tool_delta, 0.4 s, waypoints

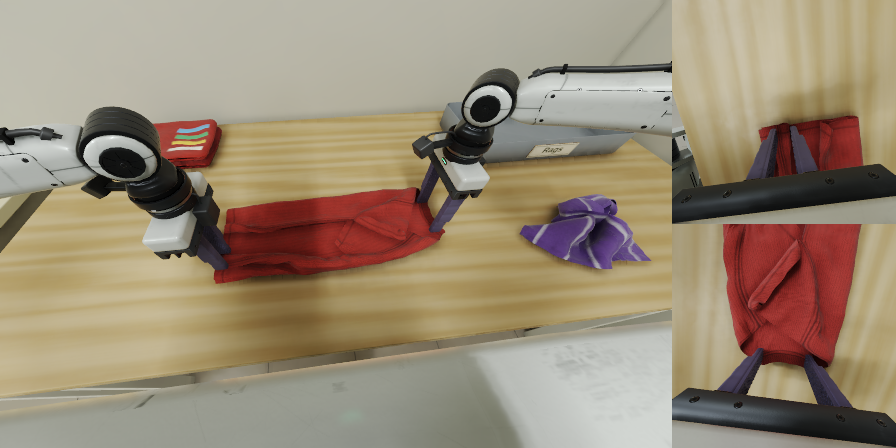R 218 418 333, 0 100 0, -12 0 99, 75. L -229 410 213, 0 100 0, -12 0 99, 24. Base. Head -7 54. Camera 433, 0 81 58, 100 0 0

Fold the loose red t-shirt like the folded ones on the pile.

R500500501500500500500 L499521500500500500500 B500500500 E501500
